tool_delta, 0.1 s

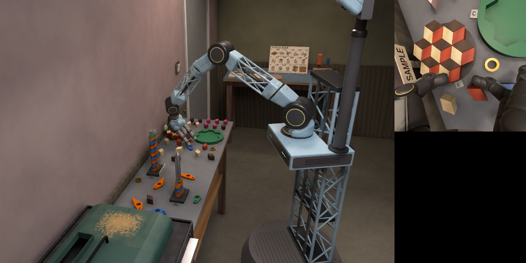R -146 969 2000, 8 91 41, 75 22 -63, 47, tips 0 -37 158, 30 125 157, 0 34 160, -30 126 155. Base. Camera 1017, -1 43 90, 100 2 0

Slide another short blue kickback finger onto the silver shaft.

R496491496501500500501t500500500i500500500m500500500r500497503 B500500500
